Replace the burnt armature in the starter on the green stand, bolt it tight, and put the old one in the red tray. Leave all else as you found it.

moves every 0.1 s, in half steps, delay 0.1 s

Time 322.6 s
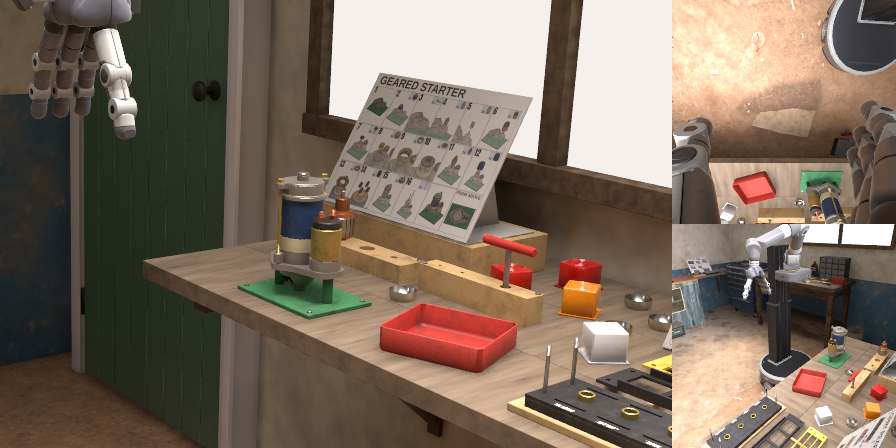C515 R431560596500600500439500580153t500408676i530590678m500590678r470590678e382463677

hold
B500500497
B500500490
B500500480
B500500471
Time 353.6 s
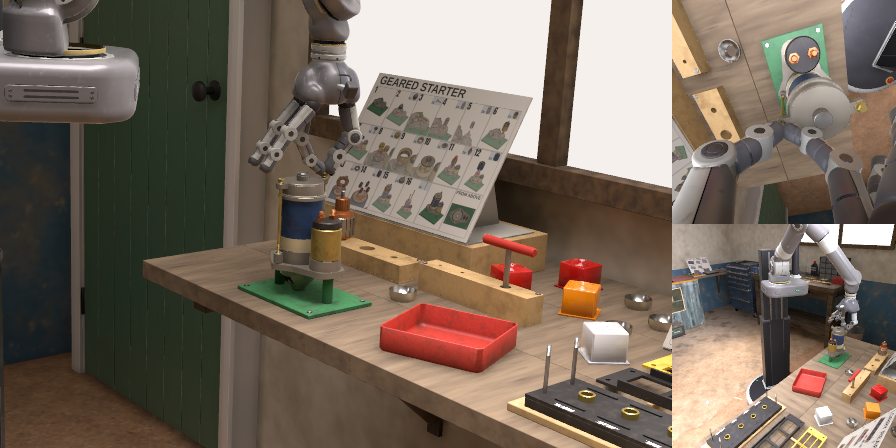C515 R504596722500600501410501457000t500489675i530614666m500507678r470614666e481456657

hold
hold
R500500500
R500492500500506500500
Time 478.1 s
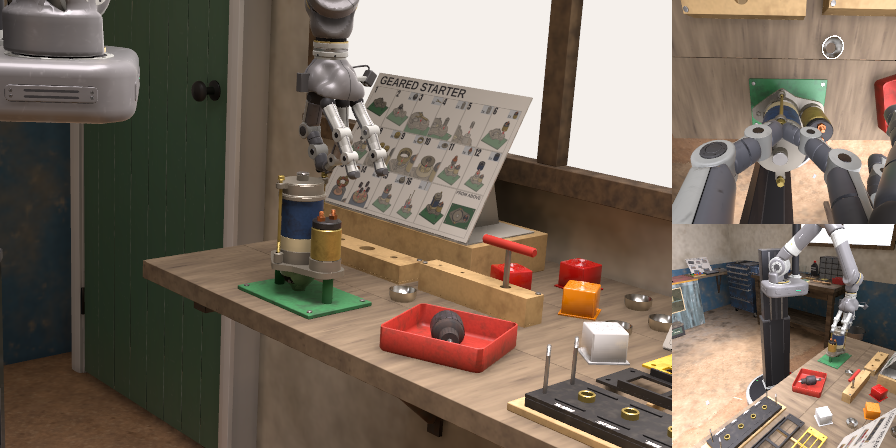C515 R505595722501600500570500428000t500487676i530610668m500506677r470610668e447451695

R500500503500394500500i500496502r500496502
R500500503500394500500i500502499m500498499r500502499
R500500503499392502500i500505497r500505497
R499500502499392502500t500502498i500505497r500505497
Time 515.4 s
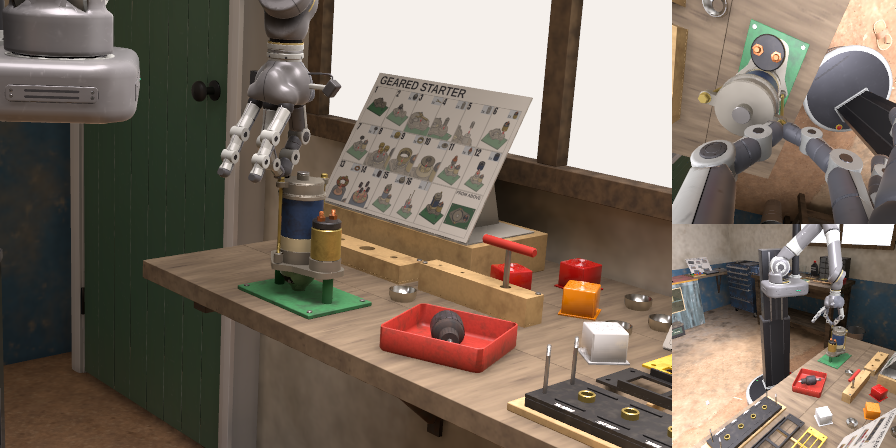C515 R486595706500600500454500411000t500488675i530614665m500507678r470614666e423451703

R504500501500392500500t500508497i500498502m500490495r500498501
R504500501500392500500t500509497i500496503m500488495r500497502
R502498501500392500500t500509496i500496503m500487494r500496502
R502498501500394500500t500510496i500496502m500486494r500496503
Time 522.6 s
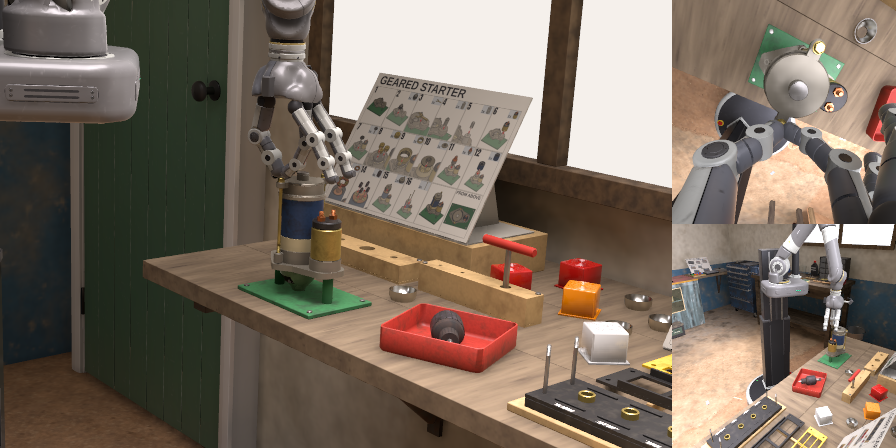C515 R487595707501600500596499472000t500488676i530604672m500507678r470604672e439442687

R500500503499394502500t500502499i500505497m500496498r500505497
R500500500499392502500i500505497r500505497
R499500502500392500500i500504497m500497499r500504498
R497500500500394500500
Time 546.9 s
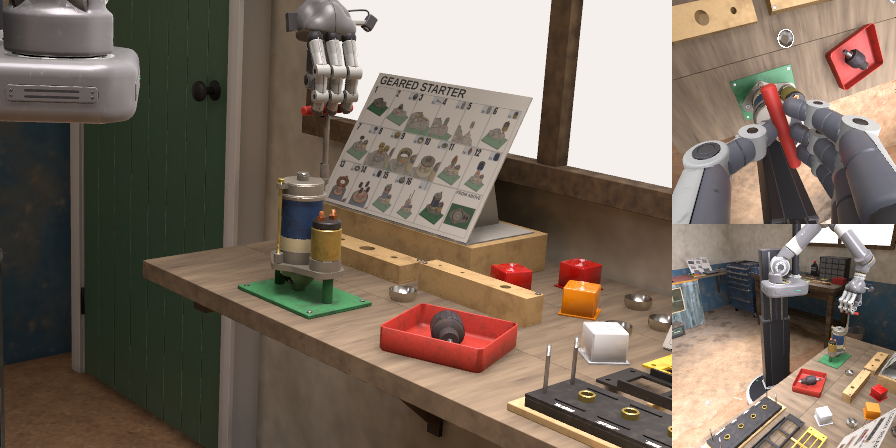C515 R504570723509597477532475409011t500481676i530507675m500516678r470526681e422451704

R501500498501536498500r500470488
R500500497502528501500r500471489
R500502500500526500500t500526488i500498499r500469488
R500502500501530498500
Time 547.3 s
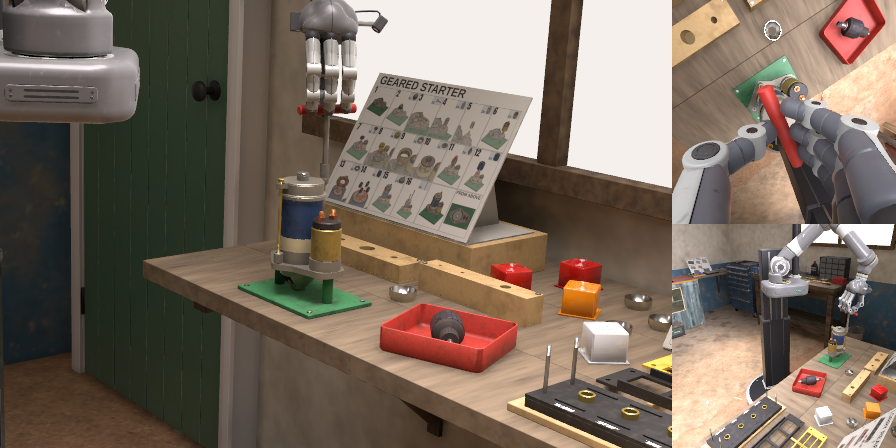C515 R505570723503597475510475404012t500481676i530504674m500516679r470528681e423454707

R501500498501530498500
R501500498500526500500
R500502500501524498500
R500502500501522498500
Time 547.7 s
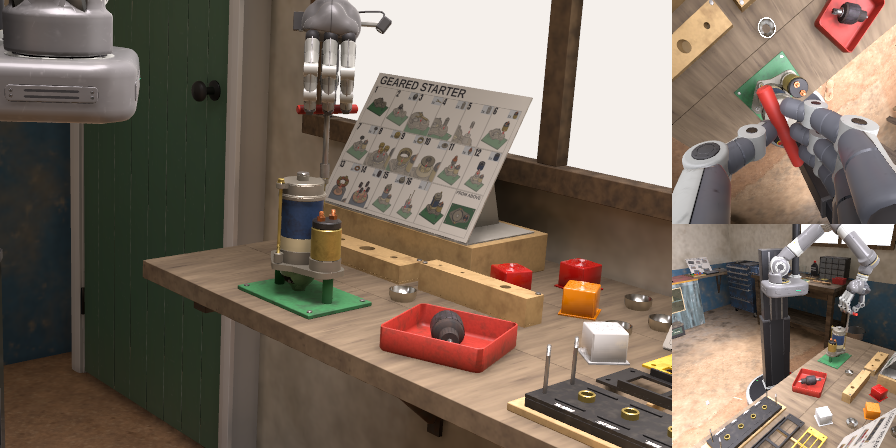C515 R505570723500597475498475403012t500481676i530504674m500516679r470529681e424456709

R500500500501522498500i500499500m500485494r500469489
R500502500500524500500
R500502500500522500500
R498500499500518497500
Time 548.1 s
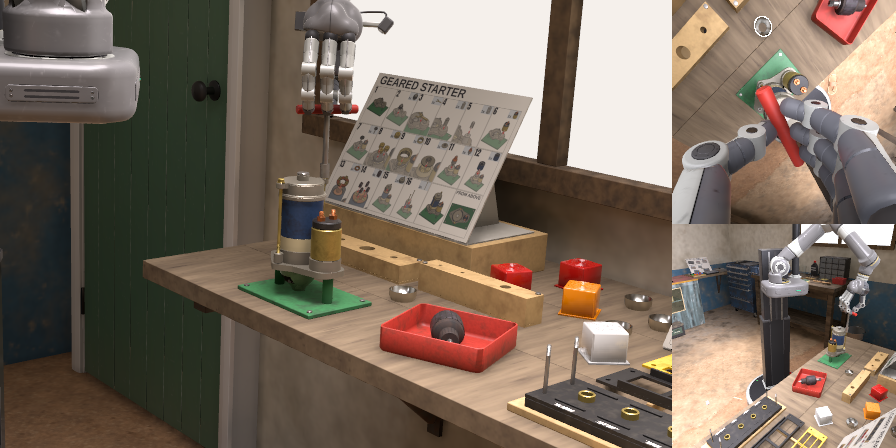C515 R505570723498597475490475404012t500481676i530504674m500516679r470530681e425457709

hold
R498502499501514498500
Ri500501500r500467487
R500500500500510500500
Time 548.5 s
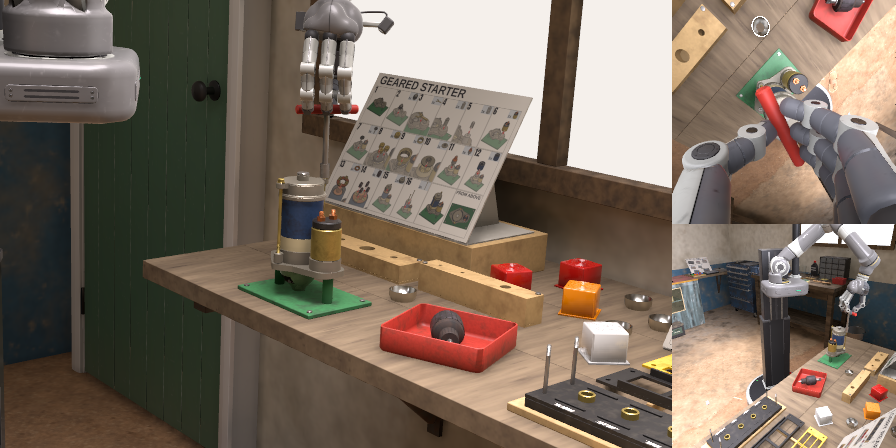C515 R505570723498597475487475404012t500481676i530504674m500516679r470530681e425457709

R498500499500484497500
R497500497500454497500t500526488i500497498m500486495r500463485
R497500497501438498500
R498500499500436500500i500492497r500471488
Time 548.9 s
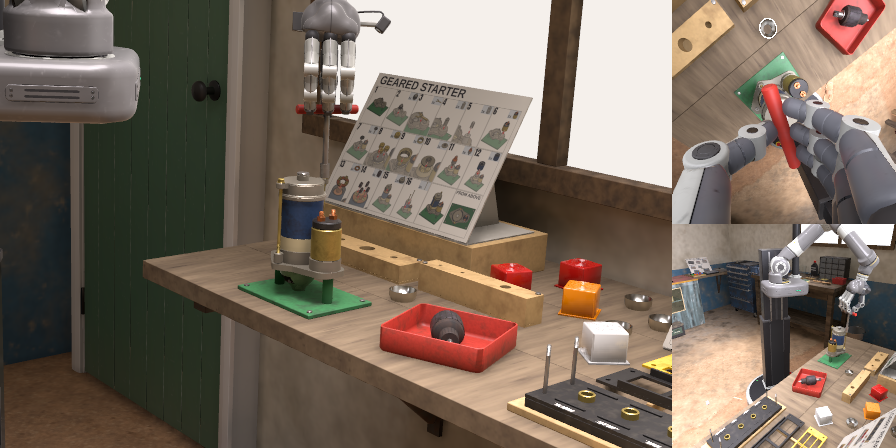C515 R504570723505597475513475404011t500481676i530509675m500515678r470521678e423453706

R498490499500456500500i500487494r500477490
R497478500500478500500i500484493r500481492
R496470499501468498500
R492468494498442499500
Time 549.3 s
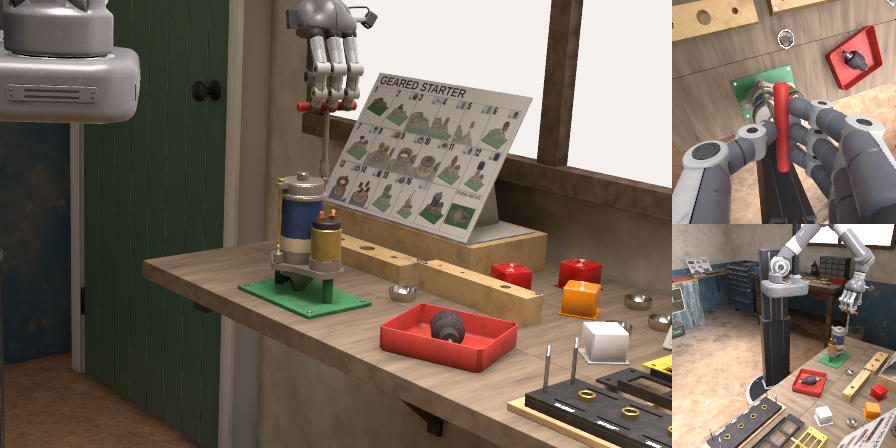C515 R504568723512597478542475413010t500481676i530511676m500514678r470516677e421446699

R486478486498420499500
R483492483500406500500
R483498483500402500500
R484498484500402500500
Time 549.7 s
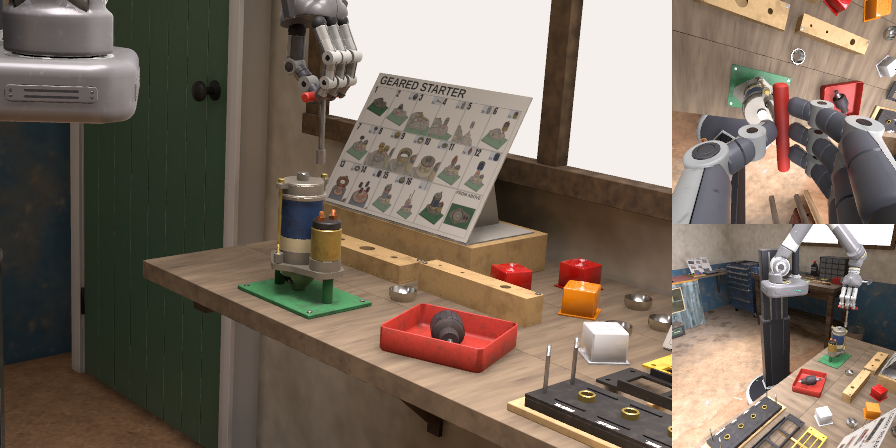C515 R502564721522597488582475448010t500481676i530511676m500514678r470516677e420438687

R484498484500408500500
R487498484500416500500i500483492r500482492
R489498485500422500500
R489498488499430502500
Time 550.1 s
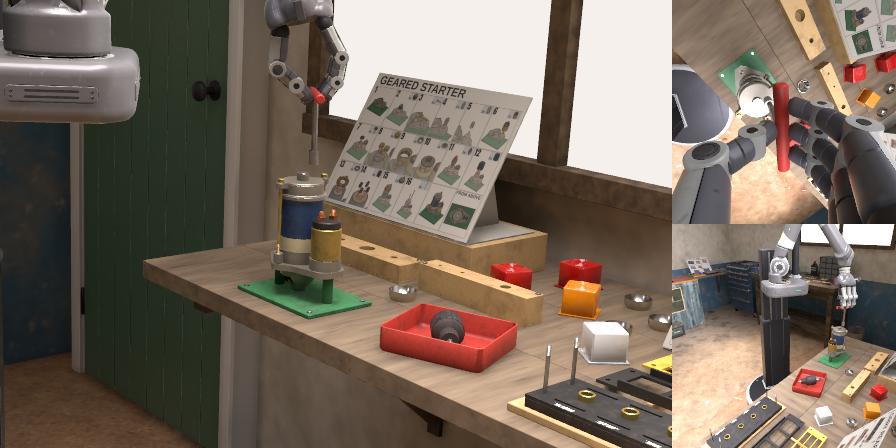C515 R498564717525597507594474521010t500481676i530511676m500514678r470516677e425429667

R491498489499436502500
R491500489500438500500
R491498489502438501500
R492498488500438503500
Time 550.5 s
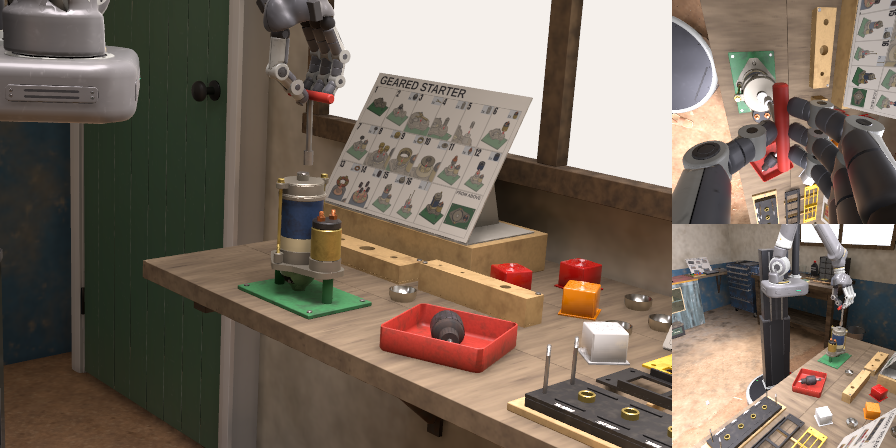C515 R496564716520597516576475560010t500481676i530511676m500514678r470516677e427428661

R493498489500440500500
R492500491500438500500
R492500491500434500500i500482491m500489496r500483493
R492500491499434502500
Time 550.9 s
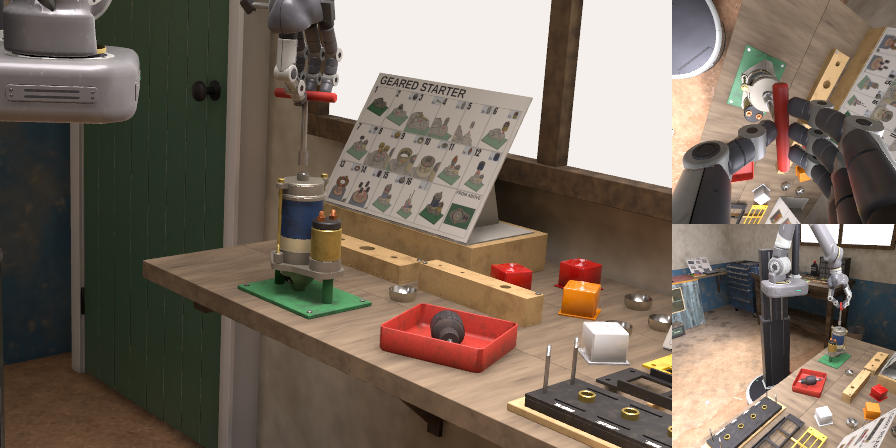C515 R494564713508597524534475590010t500481676i530511676m500514678r470516677e431428656

R491500489499430502500e517506504
R491500489500426500500
R491498489500420500500
R489500488500412500500
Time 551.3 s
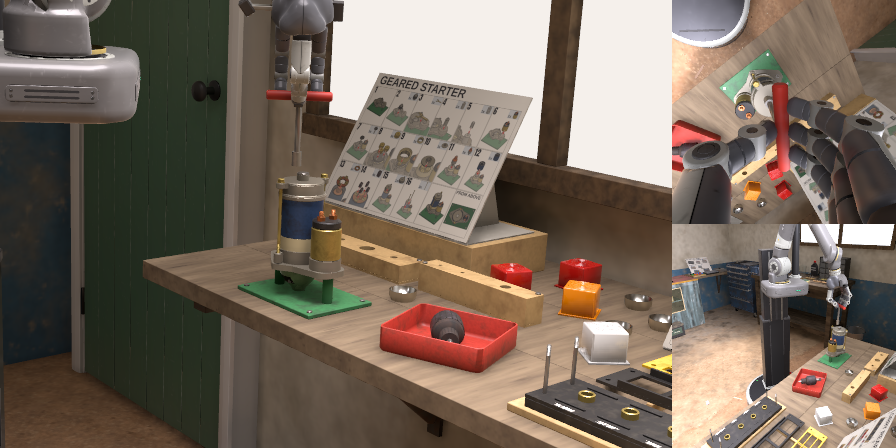C515 R492564712497597525489475596010t500481676i530511676m500514678r470516677e434429656

R489500491500412500500
R491504495499424502500
R493508499499442502500
R497506500500470500500
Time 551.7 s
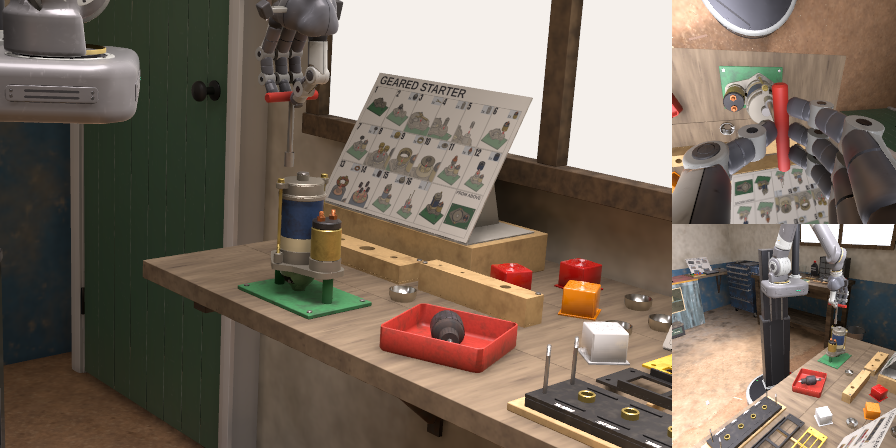C515 R489564710482597518434475571010t500481676i530511676m500514678r470516677e440431657

Ri500481490
R501498498500500500500
hold
R500500500
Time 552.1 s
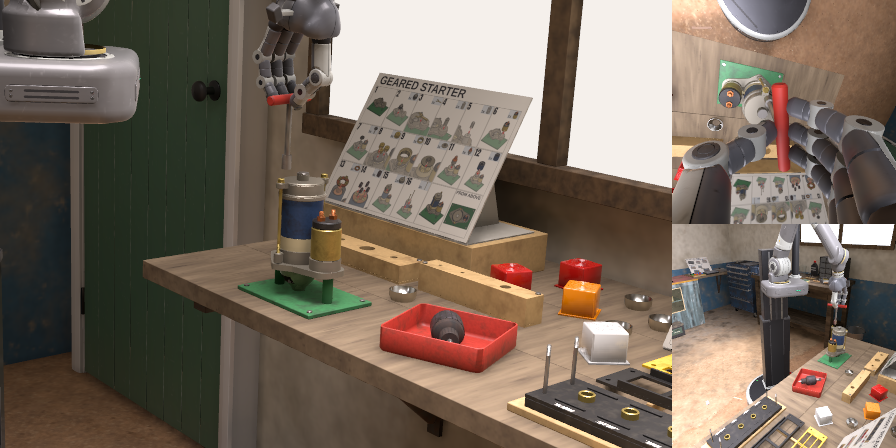C515 R489565710480597515425475561010t500481676i530510676m500514678r470516677e442431658

R497502497
R494502492500502500500
R494502492498504499500
R494504492498504499500
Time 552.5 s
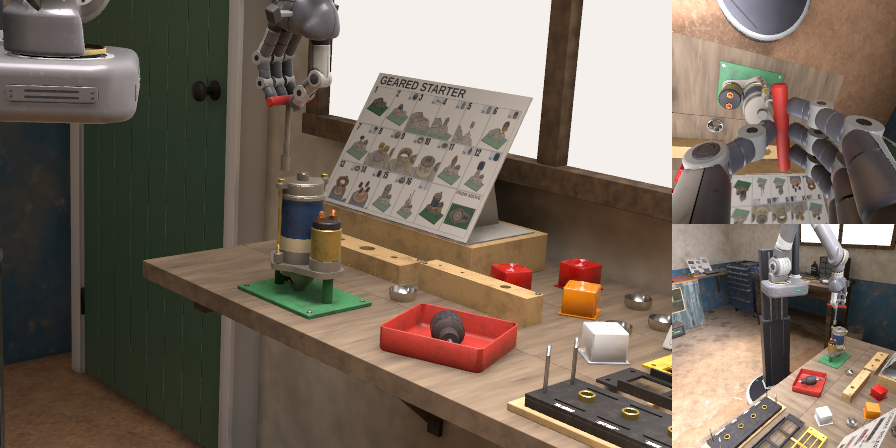C515 R488566709480597515425475562010t500481676i530510676m500514678r470516677e442431658

R494504492500504500500
R495502493
R495502493500502500500
R495504493498504499500
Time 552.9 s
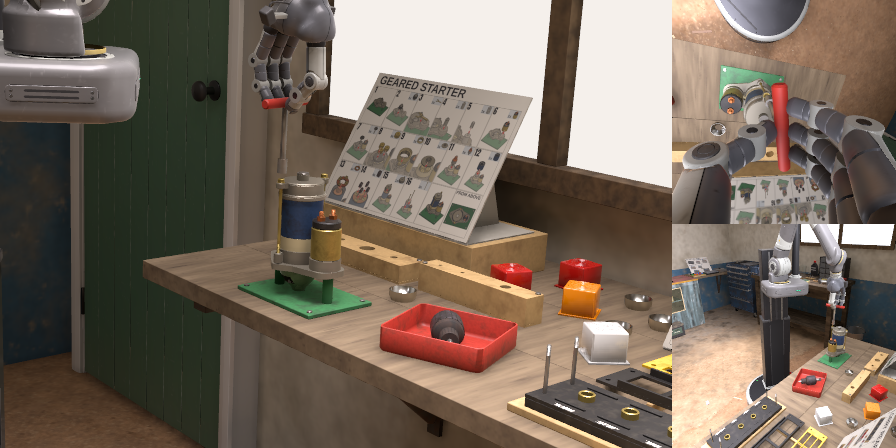C515 R487566707481597515427476564010t500481676i530510676m500514678r470516677e441431658

R495508496
R497508500i500480489m500490496r500483493
R500508503
R503508503
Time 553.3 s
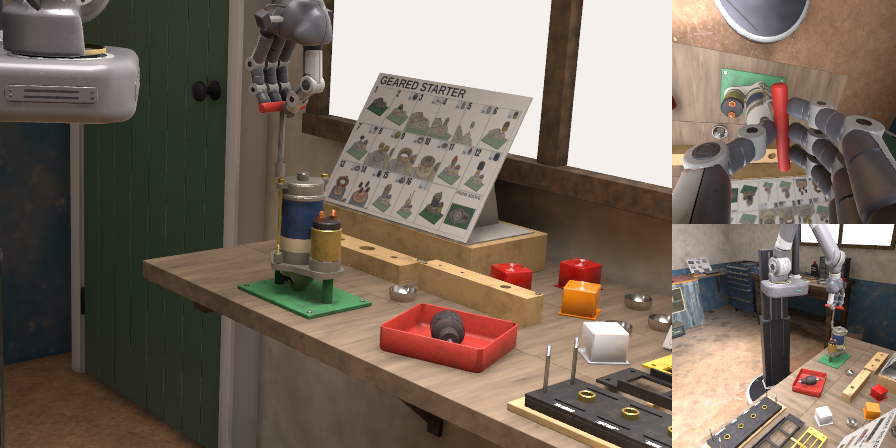C515 R486568707482597515428476565010t500481676i530510675m500514678r470517677e441431658

R502510501
R498498499
R500498500
hold
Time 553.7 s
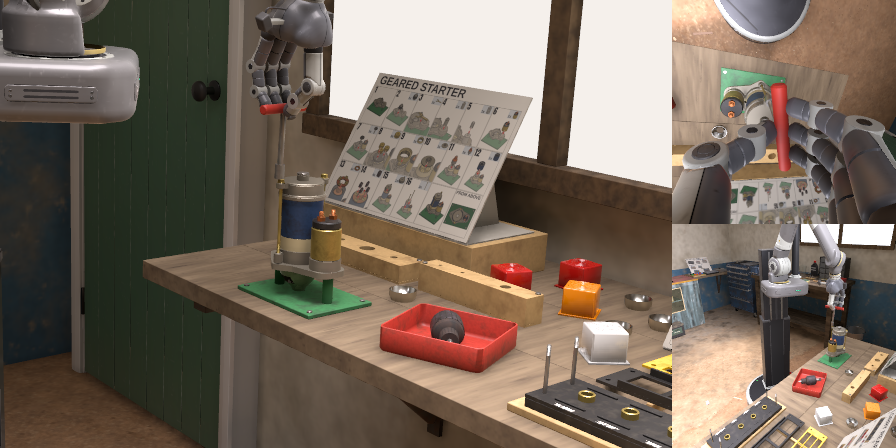C515 R486569707482597515428476565010t500481676i530510675m500514678r470517678e441431658

hold
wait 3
R501498498
R503496500
R504498498
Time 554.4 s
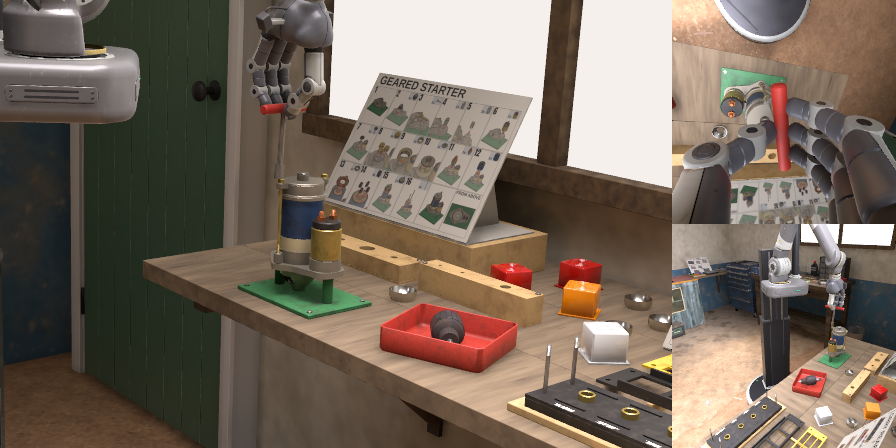C515 R487569707482597515428476565010t500481676i530510675m500514678r470517678e441431658

R504502498
R504504501
R503506503i500480489m500491497r500484494
R500508500
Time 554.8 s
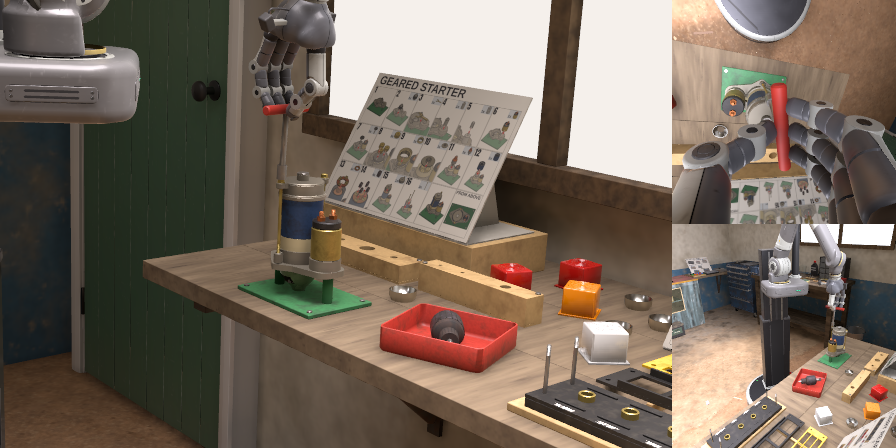C515 R488569707482597515428476565010t500481676i530510675m500514678r470517678e442431658

R498508499
hold
R500498500
hold
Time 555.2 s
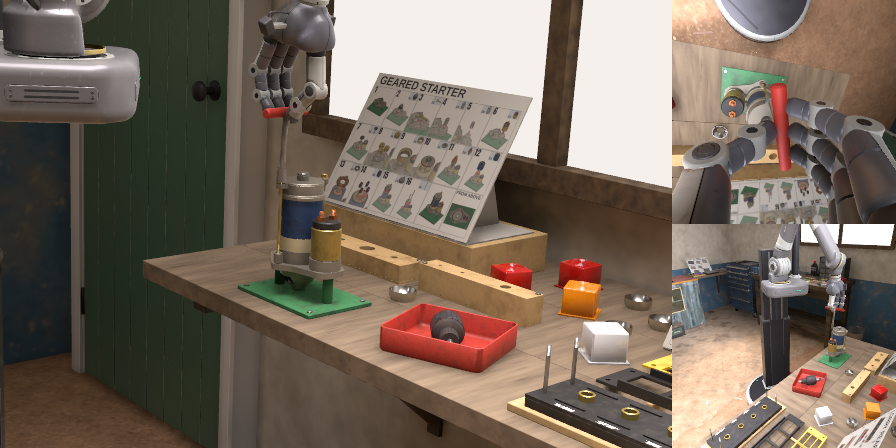C515 R487570707482597515428476565010t500481676i530510675m500514678r470517678e443432659

R500500500
hold
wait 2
R494500498501522496500
R490500497501548493500
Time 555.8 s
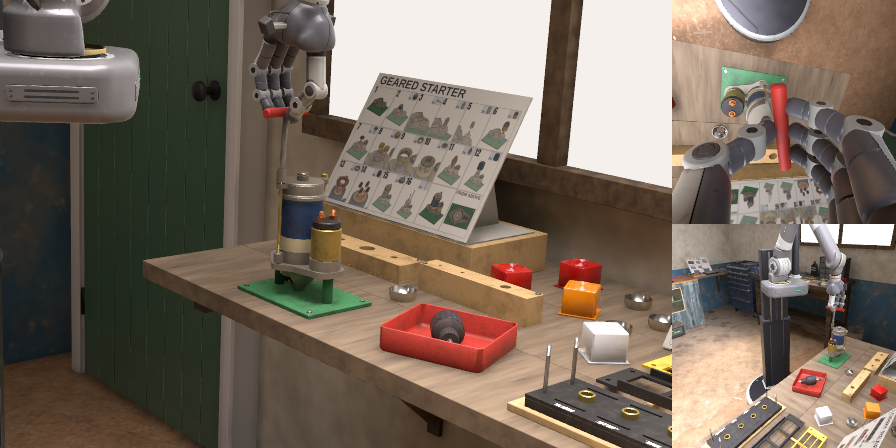C515 R487570707484597516432477570010t500481676i530510675m500514678r470517678e441431658

R491500498499568494500
R494500501498582499500
R497500500500584500500r500480493
R497500500500580500500
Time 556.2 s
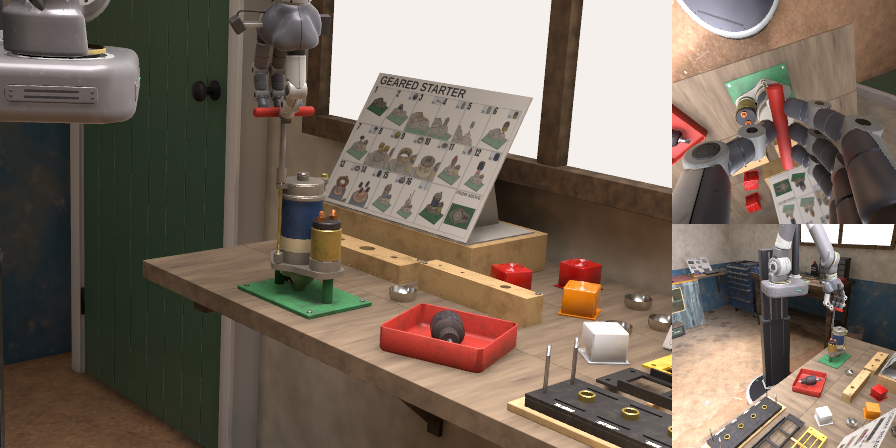C515 R486570707496598521473479594010t500481676i530508674m500514678r470519679e436429656

R497500500502576501500
R499500502500572503500
R499500502500568503500t500526488i500483490r500478491
R499500502500564500500
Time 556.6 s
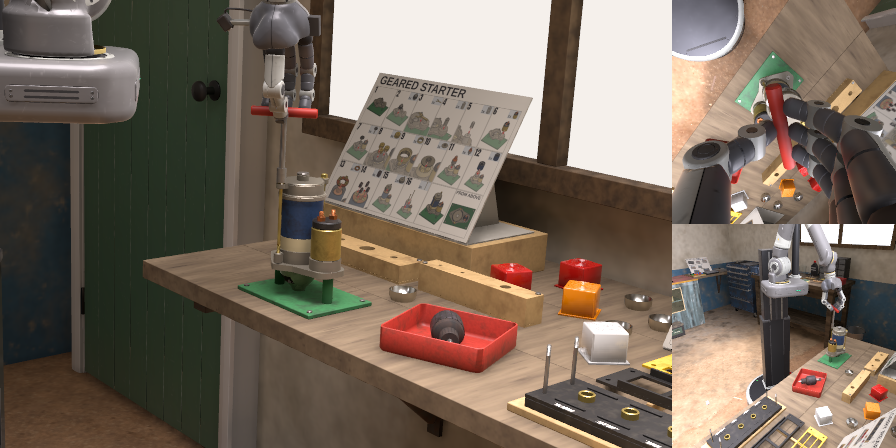C515 R486570707509598520532478592010t500481676i530507674m500514678r470520679e429427655

R499500502500564500500
R499500502500562503500
R500500503500562503500
R500500503502564501500i500485492
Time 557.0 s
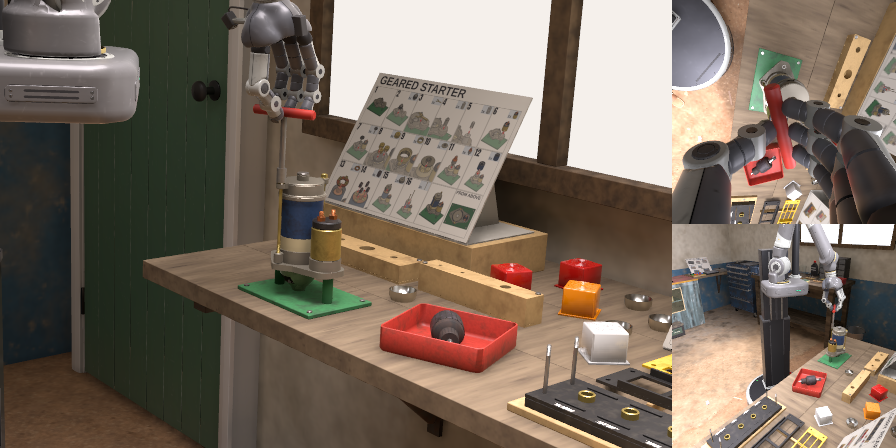C515 R486570707515598515565478573011t500480676i530506673m500514678r470521679e426427656

R499500502502566501500
R499500502500570503500e481506531
R500502503499574502500i500487493r500475490
R500502503500578500500
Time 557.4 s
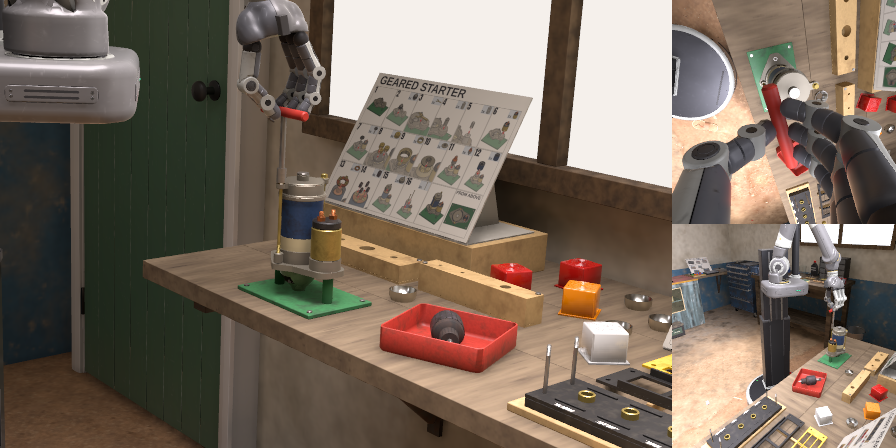C515 R486570707521598505593479529011t500480676i530504672m500514678r470522679e422428663

R502502501502586501500i500489494
R502502501502594501500
R502502501500598500500
R502502501500592500500
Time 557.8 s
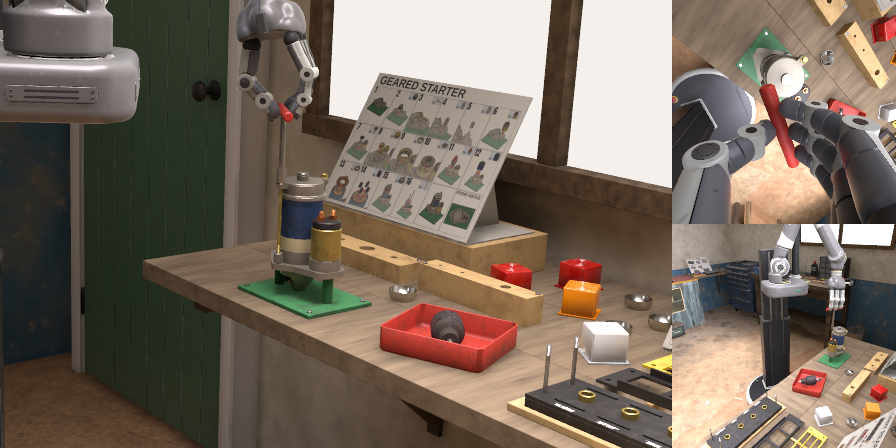C515 R486570707520598493595479476011t500480676i530503671m500514678r470524680e420430669

R502502501502570501500i500492496r500471489
R502502501503548500500
R501502498503540500500
R500502500502540501500i500494498r500471489
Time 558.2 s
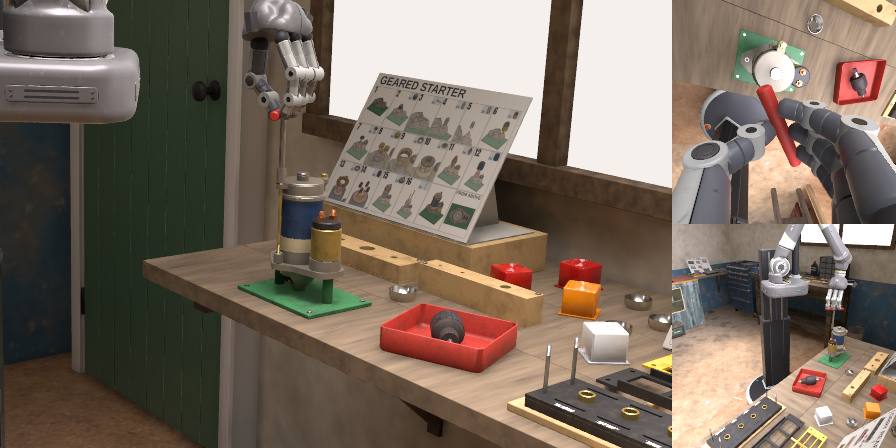C515 R486570707516598486577478440012t500480677i530502671m500514679r470526680e418433677

R502502501502540501500
R502502501501538498500i500496498r500472489
R500502500501538498500i500496498r500470488
R501502498503536500500
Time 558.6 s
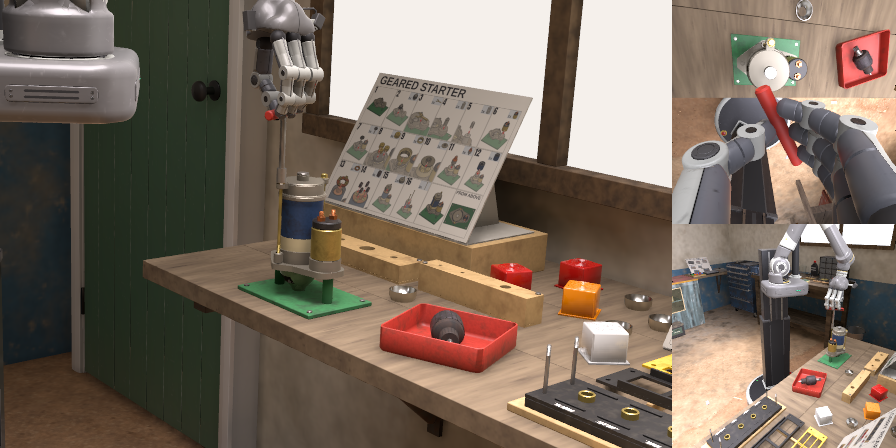C515 R486570707512598482560478423012t500479677i530501671m500515679r470528680e417435682

R503502500503536500500i500497499r500468487
R501502498503536500500i500498499r500469488
R501502498503536500500
R501502498501540498500
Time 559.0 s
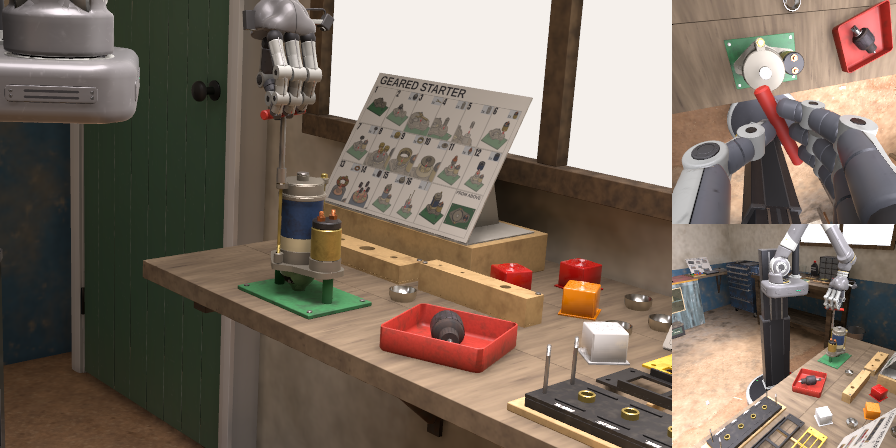C515 R487570707508598480546479414013t500479677i530501671m500515679r470529680e418436684

R501502498501552498500i500499500r500469489e496518530
R503502500503564500500
R503502500503566500500
R503504497501558498500t500528487i500500501m500489496
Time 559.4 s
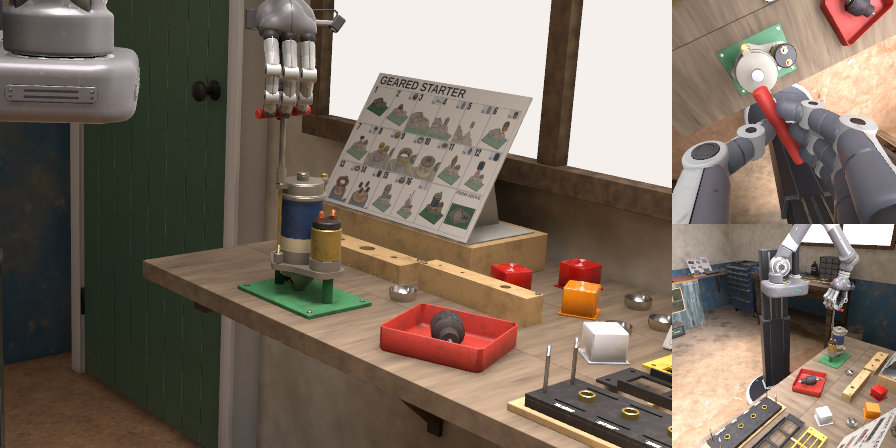C515 R487570708501598478514478403013t500479677i530501671m500516679r470531681e417439690

R503504497501544498500
R501504498501532498500
R501504498503526497500
R503504497503524497500t500527487i500501501r500466488
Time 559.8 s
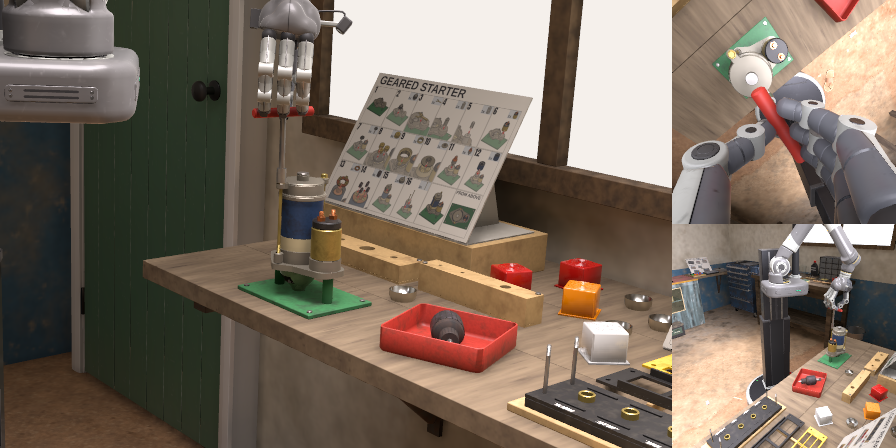C515 R487570708497598478498478402014t500479677i530501672m500516679r470532681e418441692

R503504497503526497500
R501504498503526497500
hold
hold
